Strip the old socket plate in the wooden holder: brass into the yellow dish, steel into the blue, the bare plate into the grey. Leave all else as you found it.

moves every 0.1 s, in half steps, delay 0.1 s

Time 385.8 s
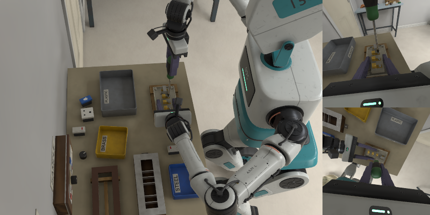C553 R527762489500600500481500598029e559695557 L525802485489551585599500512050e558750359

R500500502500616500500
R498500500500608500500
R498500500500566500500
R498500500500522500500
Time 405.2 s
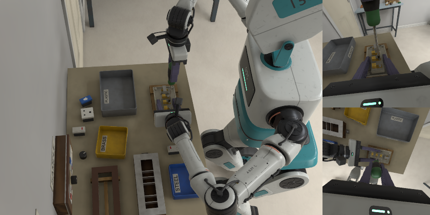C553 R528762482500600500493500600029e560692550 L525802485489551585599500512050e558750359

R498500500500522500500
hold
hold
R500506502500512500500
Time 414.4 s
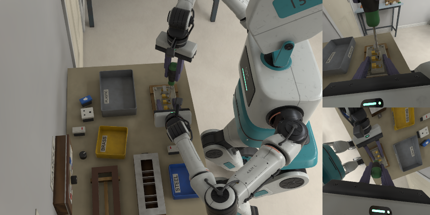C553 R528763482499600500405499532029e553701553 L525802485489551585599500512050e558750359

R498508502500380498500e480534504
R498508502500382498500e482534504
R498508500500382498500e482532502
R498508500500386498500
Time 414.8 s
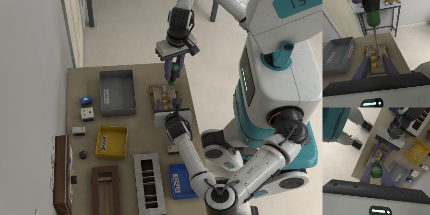C553 R528763482499600500416499446029e549707553 L525802485489551585599500512050e558750359

R500508500500406498500
R500506502500432498500
R500502502500462498500
R500498502500496498500
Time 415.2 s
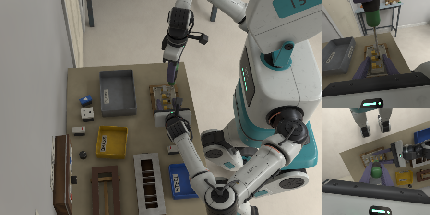C553 R528763482499600500471499404029e546712553 L525802485489551585599500512050e558750359

R500496500500548498500
R498498500500594500500e514472499
R498500500500612500500
R498500502500614500500
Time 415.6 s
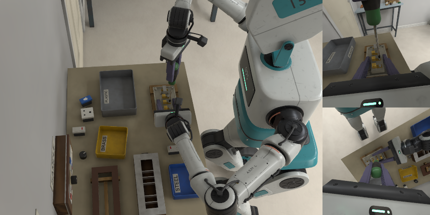C553 R528762482500600500442500419029e547710553 L525802485489551585599500512050e558750359

R498500502500616500500e518470500
R500500500500616500500
R500500500498616500500
R500500500498616500500e522470498
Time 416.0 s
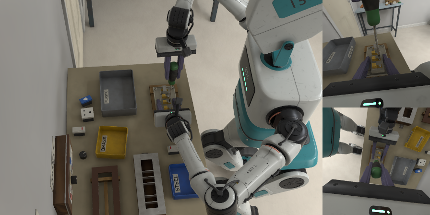C553 R528762482500600500400500494029e551704553 L525802485489551585599500512050e558750359

R498500500500616500500
R498500500500616500500
R498500500500616500500e525466490
R500500500500616500500
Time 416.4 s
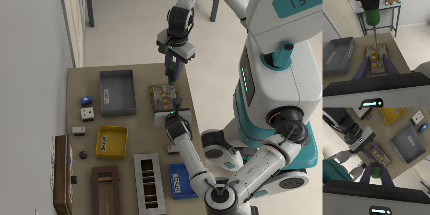C553 R528762482500600500433500574029e555697552 L525802485489551585599500512050e558750359

R500500498500616500500
R498500500500608500500
R498500500500566500500
R498500500500522500500
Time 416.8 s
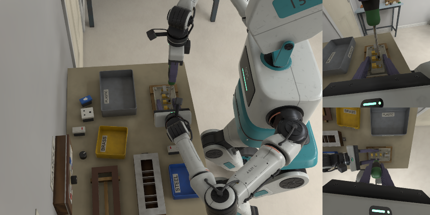C553 R528762482500600500514500599029e561690550 L525802485489551585599500512050e558750359

hold
hold
R500506502500510500500e506494497
R500510502500512500500
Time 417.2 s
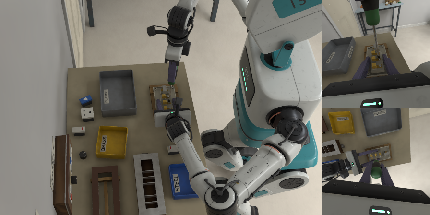C553 R528762482500600500524500597029e562690549 L525802485489551585599500512050e558750359

R500506500500478500500
R498504500500436498500
R498504502500406498500
R500504502500390500500e475530514
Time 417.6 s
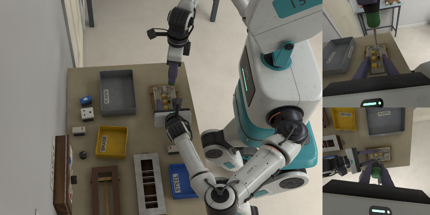C553 R528763482500600500506500600029e560691550 L525802485489551585599500512050e558750359

R500504502500384500500
R498504502500384498500
R498504502500384498500e477532508
R498504502500382498500
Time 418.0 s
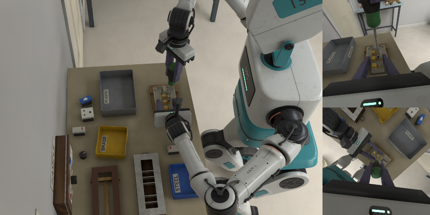C553 R528763482499600500428500569029e555698553 L525802485489551585599500512050e558750359

R498502500500382500500
R498502500500382498500e480530502
R498502500500384498500
R500502500500384500500
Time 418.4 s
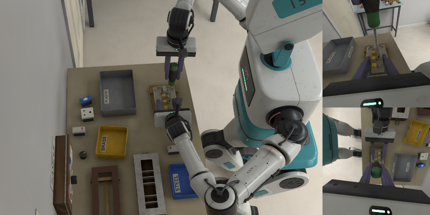C553 R528763482500600500401500486029e550705553 L525802485489551585599500512050e558750359

R500502500500384500500
R498502500500388498500e486524499
R498502500500408498500
R500502500500434498500
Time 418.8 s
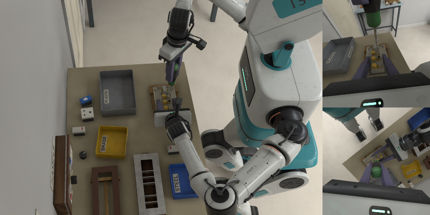C553 R528763482499600500448499415029e547711553 L525802485489551585599500512050e558750359

R500498500500464500500
R500494500500498498500
R498492502500550498500
R498496502500594500500e514474501
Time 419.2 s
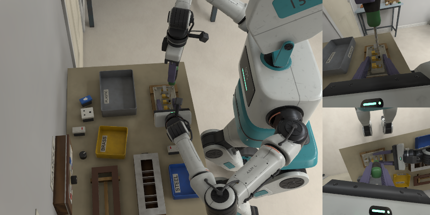C553 R528762482500600500474500403029e546713553 L525802485489551585599500512050e558750359

R500500500500612500500
R500500500500616500500
R498500500500616500500e520470502
R498500500498616500500
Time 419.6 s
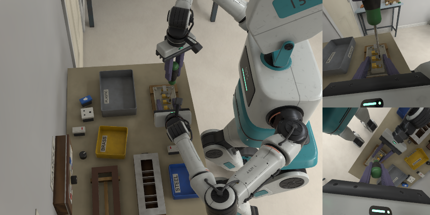C553 R528762482500600500413500451029e549707553 L525802485489551585599500512050e558750359

R500500500498616500500
R500500502500616500500e522468496
R498500500500616500500
R498500500500616500500
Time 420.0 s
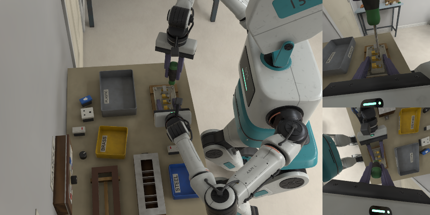C553 R528762482500600500407500537029e553700553 L525802485489551585599500512050e558750359

R500500500500616500500e525466490
R500500500500616500500
R500500500500616500500
R498500500500608500500e527468484
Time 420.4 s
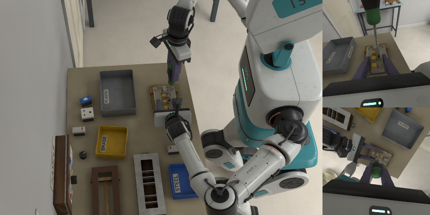C553 R528762482500600500471500596029e559693551 L525802485489551585599500512050e558750359

R498500500500566500500
R498500500500522500500
hold
hold
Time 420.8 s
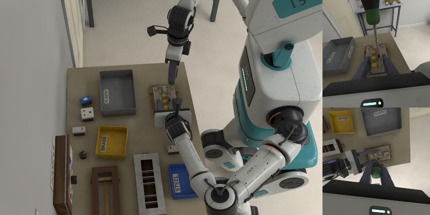C553 R528762482500600500523500597029e562689549 L525802485489551585599500512050e558750359

R498506500500510500500
R498510500500512500500
R500508500500478500500
R500504500500436500500
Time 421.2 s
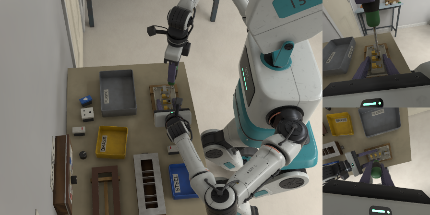C553 R528763482500600500528500596029e562689549 L525802485489551585599500512050e558750359

R498504502500406498500
R498504502500390498500e473532512
R498504502500384500500
R500504502500382500500
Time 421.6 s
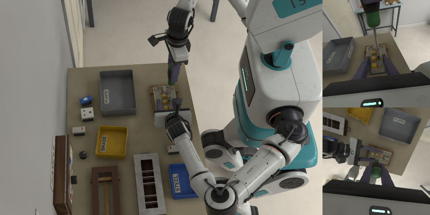C553 R528763482500600500465500594029e558694551 L525802485489551585599500512050e558750359

R498504502500382498500e475532508
R498504502500382498500
R498504500500382498500
R498504500500380498500
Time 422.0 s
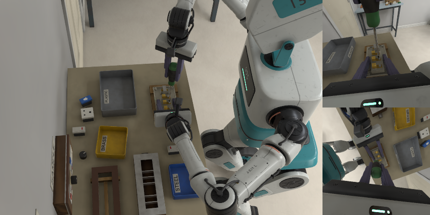C553 R528763482499600500405500531029e553701553 L525802485489551585599500512050e558750359

R498504500500380498500e484528503
R500504502500382500500
R500504500500382500500
R498504500500386498500
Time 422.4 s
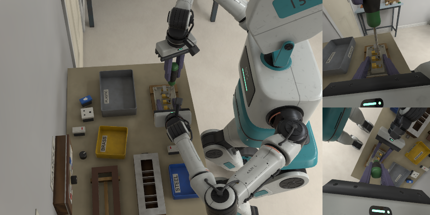C553 R528763482499600500417499444029e549708554 L525802485489551585599500512050e558750359

R498504500500408498500
R498502500500434498500e494512499
R500498500500464498500
R500494500500496498500
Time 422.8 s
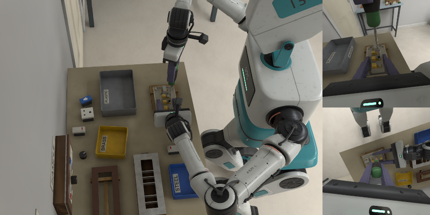C553 R528763482499600500472500404029e546713553 L525802485489551585599500512050e558750359

R500492502500546500500
R498496502500594500500
R498500500500614500500
R498500500500616500500e518468502
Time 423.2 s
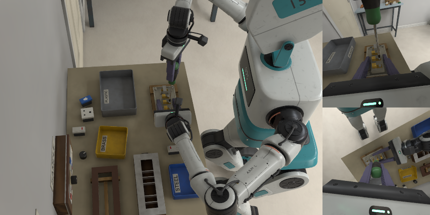C553 R528762482500600500443500418029e547710553 L525802485489551585599500512050e558750359

R500500500498614500500
R500500500498616500500
R498502502500616500500e520470498
R500500500500616500500
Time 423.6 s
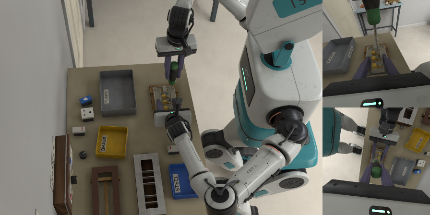C553 R528762482500600500400500493029e551704554 L525802485489551585599500512050e558750359

R500498500500616500500
R500500500500616500500e525468492
R498500500500616500500
R498500500500616500500
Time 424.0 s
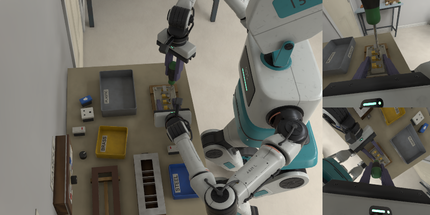C553 R528762482500600500432500573029e556697552 L525802485489551585599500512050e558750359

R498500500500616500500e527466486
R498500500500608500500
R500500500500566500500
R498500500500522500500
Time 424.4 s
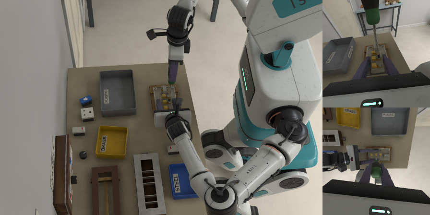C553 R528762482500600500512500599029e561690549 L525802485489551585599500512050e558750359

R498500500
hold
R500502500500502500500
R498506500500512500500
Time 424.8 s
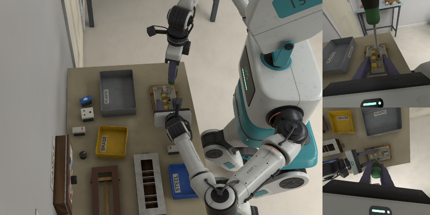C553 R528762482500600500522500598029e562689549 L525802485489551585599500512050e558750359

R498512500500514500500
R500508500500480500500
R500508500500436500500
R498508500500406498500e477526512
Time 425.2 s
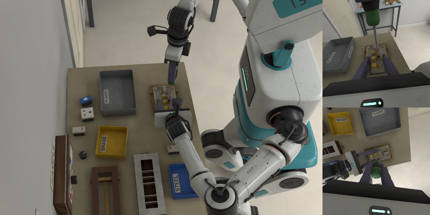C553 R528762482499600500521500598029e562689549 L525802485489551585599500512050e558750359

R498508502500390498500e475532514
R498508502500382498500e473536516
R498508502500380498500e473536514
R498508502500382498500e475536512
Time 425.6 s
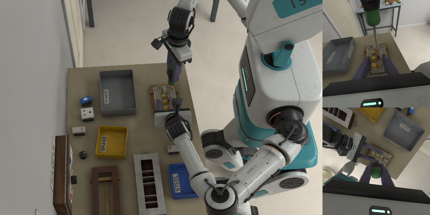C553 R528762482499600500445499584029e557695551 L525802485489551585599500512050e558750359

R498508502500382498500e475536510
R498508502500382498500e477534508
R498508502500382498500e477534506
R498508500500382498500e478534502
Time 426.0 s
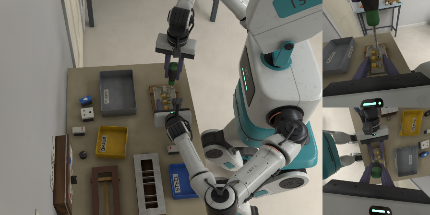C553 R528762482499600500400499510029e552702553 L525802485489551585599500512050e558750359

R498508500500380498500e480534500
R498508500500380498500e482532500
R498508500500386498500
R498508500500406498500
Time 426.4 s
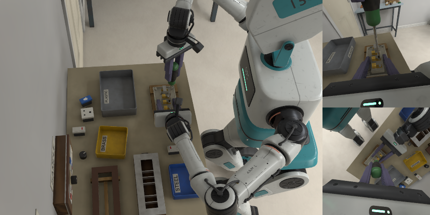C553 R528762482499600500431499428029e548709553 L525802485489551585599500512050e558750359

R500508502500432498500
R500502502500464500500
R500498502500496498500
R498498500500546498500
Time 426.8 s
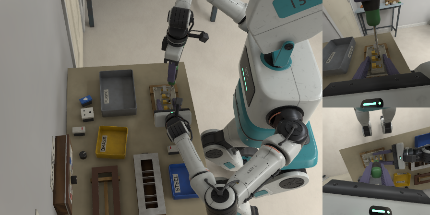C553 R528762482499600500475499403029e546713553 L525802485489551585599500512050e558750359

R498498500500592500500e514474499
R500498500500612500500
R498500502500616500500
R498500502500616500500e518470502
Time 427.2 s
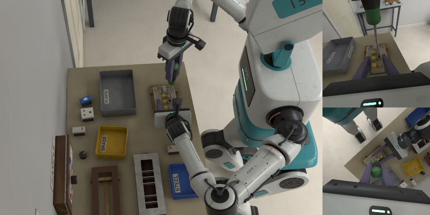C553 R528762482500600500426500433029e548708553 L525802485489551585599500512050e558750359

R500500500500616500500
R500500500500616500500
R498502500498616500500e522468498
R498500500498616500500
